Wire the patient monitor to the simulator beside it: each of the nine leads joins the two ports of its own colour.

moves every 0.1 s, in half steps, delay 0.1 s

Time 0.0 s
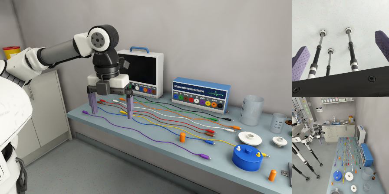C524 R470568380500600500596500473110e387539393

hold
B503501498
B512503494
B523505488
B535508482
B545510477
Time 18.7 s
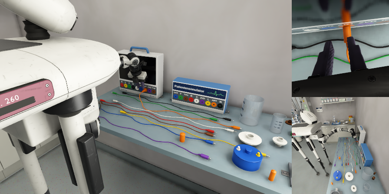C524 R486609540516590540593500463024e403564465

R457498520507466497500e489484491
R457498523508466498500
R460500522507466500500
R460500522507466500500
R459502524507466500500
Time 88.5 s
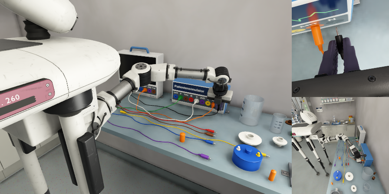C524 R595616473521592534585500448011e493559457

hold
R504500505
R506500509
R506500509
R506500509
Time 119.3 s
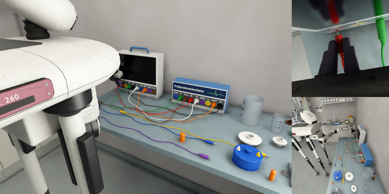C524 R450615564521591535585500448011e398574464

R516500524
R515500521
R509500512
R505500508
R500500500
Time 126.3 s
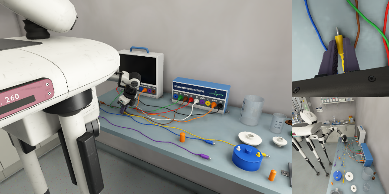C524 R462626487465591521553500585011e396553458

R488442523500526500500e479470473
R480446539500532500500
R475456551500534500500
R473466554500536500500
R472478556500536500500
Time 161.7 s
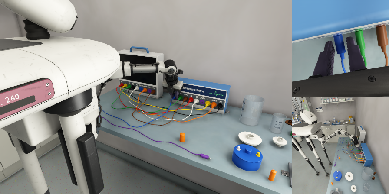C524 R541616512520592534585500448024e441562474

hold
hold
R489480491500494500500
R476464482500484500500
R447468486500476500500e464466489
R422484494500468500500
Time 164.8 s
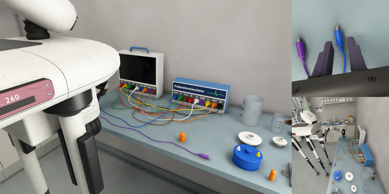C524 R419620506465591521552500586024e371559436

hold
R492514505
R486530508500502500500
R488532504
R496526502
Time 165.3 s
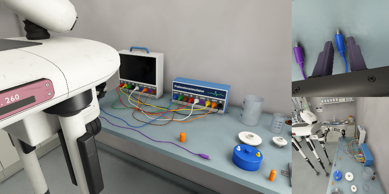C524 R417624507466591521552500585024e369562436

R500514500
hold
hold
R500500500500500500476
hold
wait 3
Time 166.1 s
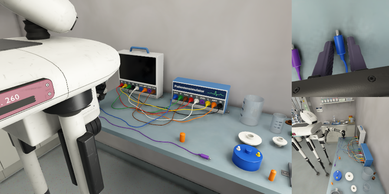C524 R417626507465591522553500585017e369563436

hold
hold
hold
R502474501500508500500e501482494
R507448504500516500500e502470489
R523442512500526500500e507472497
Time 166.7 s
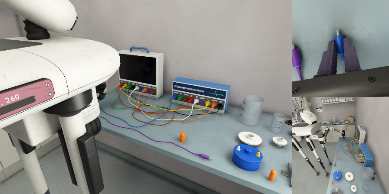C524 R417622507466591523556500583013e369560434

R541448521500532500500
R551456527500534500500
R554466527500536500500
R554478527500536500500
R556488528500536500500e520498524
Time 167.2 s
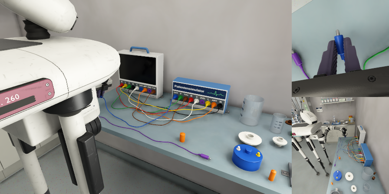C524 R429610513475591532579500562013e374557439

R556496528500536500500e522500525
R556500528500534500500e519506526
R556500528500534500500
R556500528500536500500
R557500526501536498500
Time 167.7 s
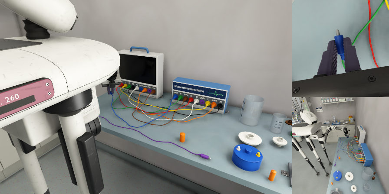C524 R444609521486591538595501532013e380559447

R555500525500534500500
R555500525500536500500e525508525
R555500525500536500500e526508526
R555500525500534500500e525510525
R557500526501534498500e528514527
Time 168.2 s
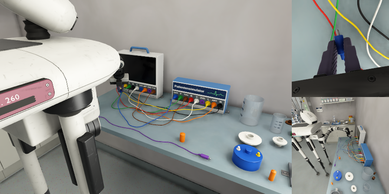C524 R460609528500591540600501499013e387562454

R557504526501536498500e526514523
R555506525500536500500
R555512522500536500500
R556520523500534500500
R549524523500530500500
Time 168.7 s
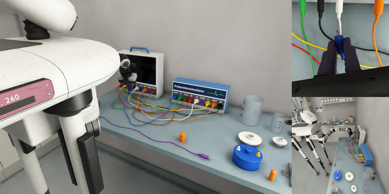C524 R475612535514591538594500466013e395567461

R542520524500526500500
R532512525501520498500
R521506523501512498500e522506514
R510502514500506500500e511496505
Re504494500
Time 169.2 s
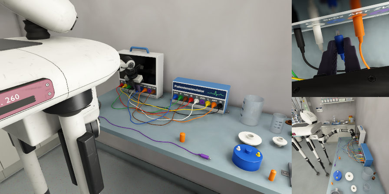C524 R484615541521591535586500449013e402570466

hold
hold
R502498504
R505500508
R507500511500502500500
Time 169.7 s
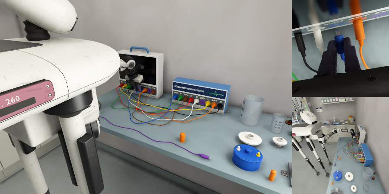C524 R484615542521591535586500448013e403570466

R507500511
R507500511
R509498512
R511500516
R512500522
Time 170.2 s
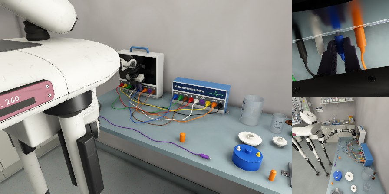C524 R486615544520592533585500447013e406571468

R512500519
R509500512
R505500508
R500500500
R499500497
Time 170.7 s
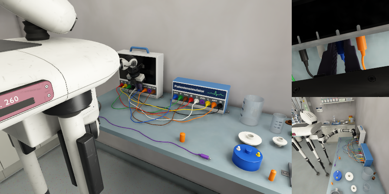C524 R486615545520592533585500447013e406571468

hold
hold
R501498498500500500511
hold
hold
hold
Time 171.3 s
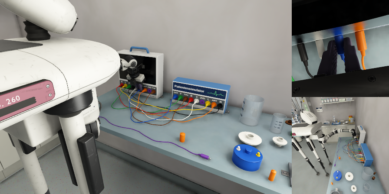C524 R486615545521591535585500448023e405571467

hold
hold
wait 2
R495480485500508500500
R495464466500516500500
R512470439500522500500e475486487
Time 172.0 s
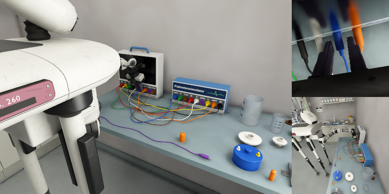C524 R486611541523591534582501443024e403570466

R534488415500528500500e477492488
R546496404500530500500e483494489
R548500400497530501500e490498494
R549500399497532501500e497500498
R549502399498532499500e496506500
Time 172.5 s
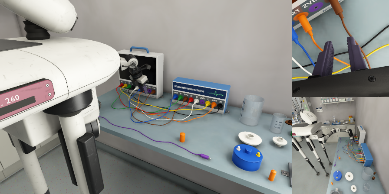C524 R497609516531591526563501422024e398568463

R549502399500530500500e503502502
R548500400500530500500e507502504
R546500399498530499500e515500507
R547500398497532501500
R549502399499532502500
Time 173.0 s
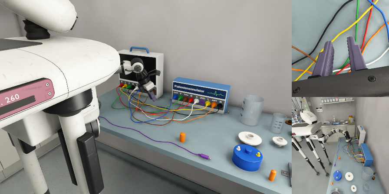C524 R510609488537591516538501408024e401569465

R548502400500530500500e533500516
R546500399498530499500e535496515
R547500398498530499500e543496518
R546500399500530500500e549496519
R546500399500532500500e558498520
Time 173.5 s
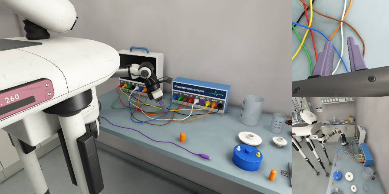C524 R523610460540591505510501401024e412568470

R546500399498532499500e564496519
R546500399498530499500e568490516
R546500399500530500500
R546500399500530500500
R546500399498530499500
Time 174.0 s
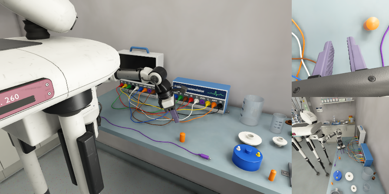C524 R536610432540592493481501402024e432566474

R546502399498532499500e593492502
R546504399500532500500e595490498
R544508400500530500500e597492492
R539520411500526500500
R533532424498522499500
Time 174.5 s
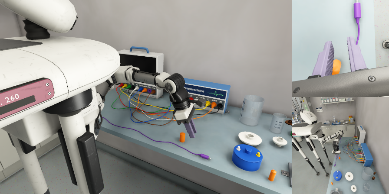C524 R548612405536592482454501411024e458564473

R528538440498518499500
R520536456500514500500
R510520476500508500500
hold
hold
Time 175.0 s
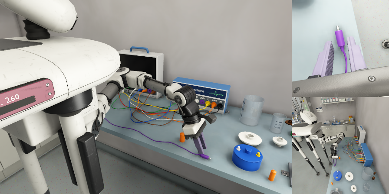C524 R553619395534592478445500416024e469568471

hold
R500500500
R504506498
R509518496
R512524496500498500500
R508522495e508502498
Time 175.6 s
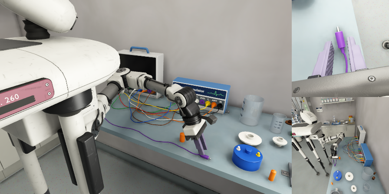C524 R554621395534591478445500416024e471570471

R504520498
R500518500
R500514500
hold
hold
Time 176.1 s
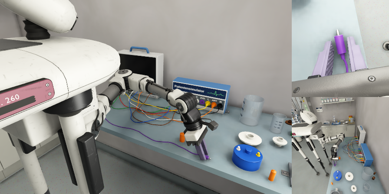C524 R555626394534591478446500416024e471571470

R500500500500500500476
hold
hold
hold
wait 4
R500474500500496500500
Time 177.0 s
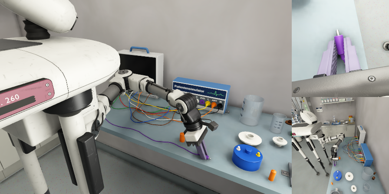C524 R555626394534591478446500416013e471571470

R502446501500494500500
R501426503500490500500e493456496
R499418509500486500500e490450494
R498416529500480500500e476454497
R497420554500472500500e460456501
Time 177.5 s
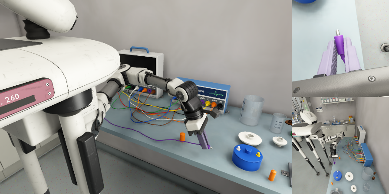C524 R555609396536591482454500411013e469560469

R495436572500466500500
R494454578500464500500
R494476581500464500500
R497492581500464500500
R501502581500462500500e467486500
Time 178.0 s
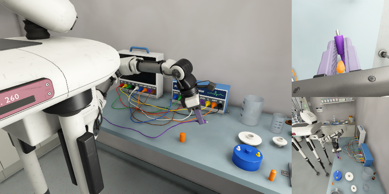C524 R553596416540591494485500401013e456555471

R507508580502462501500e472484499
R512510578503464499500e485490498
R518512577501464498500e494496499
R523514576500462500500e504494498
R525518577500462500500e511496497
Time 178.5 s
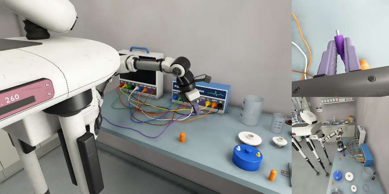C524 R556598436540591507517500401013e452552470

R528518576501464498500e514496497
R528516576501464498500
R526516575502462501500
R526518575502462501500
R527518574501464498500e529502495
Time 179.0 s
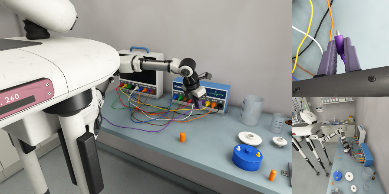C524 R564604459534592521553500415013e458553470

R526520575501464498500e529502495
R524528574500464500500e534510495
R525538570500466500500
R521540560501470498500
R519536552503476499500
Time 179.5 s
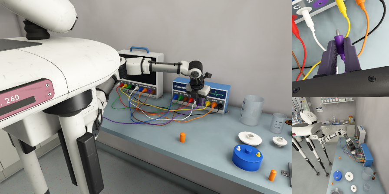C524 R571612479525592531578500438013e467557469

R517522541502482501500
R514510530500488500500
R509502515501494498500
hold
R501498498500500500500
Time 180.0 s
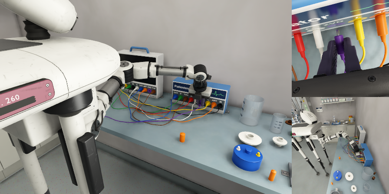C524 R574616487521591535585500448013e472560468

hold
R500500500
R501500503
R503500507500498500500e504494498
R506500509
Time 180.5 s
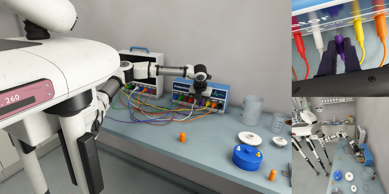C524 R574616488521591535586500448013e473559468

R507498511
R506500513
R508500514
R510500518500500500500
R514500523
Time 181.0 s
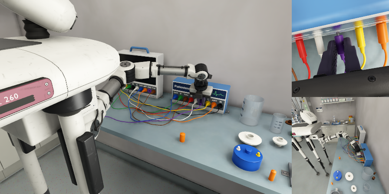C524 R576616490520592534586501449013e475560467

hold
hold
R505500508
R500500500
R498500499
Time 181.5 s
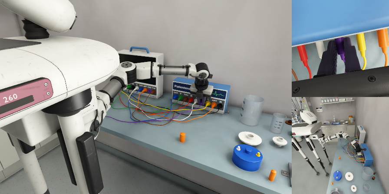C524 R576616491519592534586501449013e475560467

hold
hold
R500500500500500500511
hold
hold
hold
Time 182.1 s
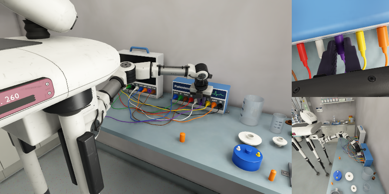C524 R576616491520592534586500449024e475560467

hold
hold
R490480489500492500500
R474462481500484500500e482466496
R441466485500478500500e456462503
R410484493500470500500
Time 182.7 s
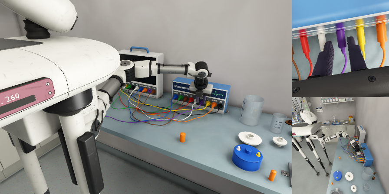C524 R572611488518592536590500456024e470555467

R394498500500468500500e421500521
R388500501500468500500e416506521
R388500501500466500500e417494512
R387500500500466500500e417486505
R387502500499468502500e418484499
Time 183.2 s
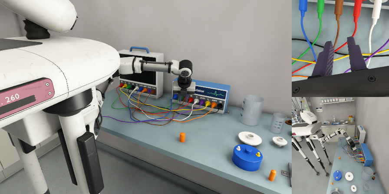C524 R543610488507591540599500484024e447553471

R386500502499468502500
R387500500499466502500
R387500500499466502500e417488486
R388500501500468500500e416486480
R388500498500468500500e416490476
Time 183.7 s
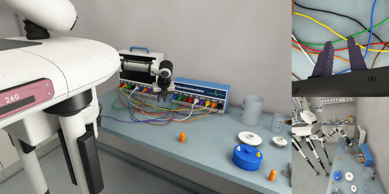C524 R512610488494591540599500515024e424549468

R388500498499466502500e418492473
R388502498499466502500e419492468
R388502498500468500500e417494463
R391500498500468500500e418496458
R391500498499468502500e421498453
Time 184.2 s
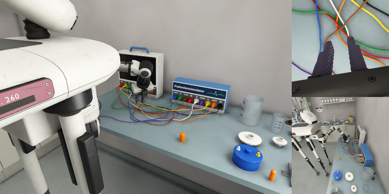C524 R482610487483591537590499544024e401548458

R391500498499468502500e424500448
R389500497500468500500e426500442
R389500497500468500500
R391500498501466503500
R391500498501466503500
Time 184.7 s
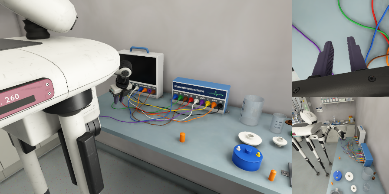C524 R455610486473592530574499567024e384548446

R391502498500468500500e445502430
R393508497500470500500
R405524497499472502500
R419538497499476502500
R437542499500482500500
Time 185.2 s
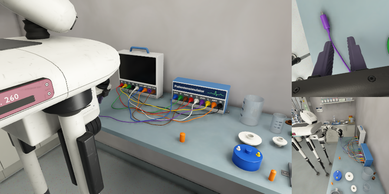C524 R424613485465591520549500587024e367552426

R454534498502486501500
R475520499
R493508500500498500500
R500500500
Re503492499
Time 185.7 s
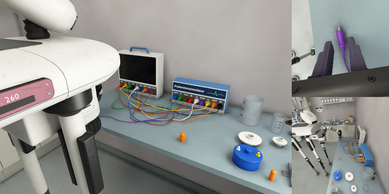C524 R415620485463591517542500591024e364555423

hold
hold
R495512504
R489522507
R490524505
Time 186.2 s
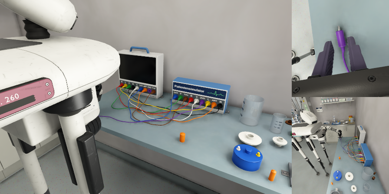C524 R414621485463591517542500591024e364556423

R495520504
R499520502
R500518500
R500510500
hold
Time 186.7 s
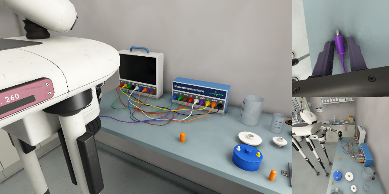C524 R413626486463591517542500591024e364558424

hold
R500500500500500500476
hold
hold
hold
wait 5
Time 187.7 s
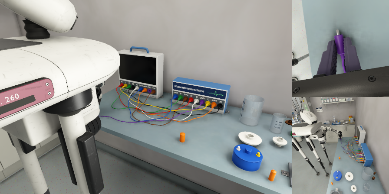C524 R413626486463591517542500591013e364558423

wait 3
R503472502500508500500
R510444506500520500500e504470486
R530434516500528500500
R550440529500534500500
R564456537499538502500
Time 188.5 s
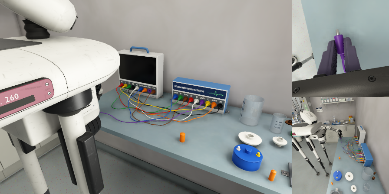C524 R418615489466591523556500583013e366553424

R568470538500538500500e528488541
R571484537500538500500
R571494537500538500500
R570500539500538500500
R568502538500538500500e527508543
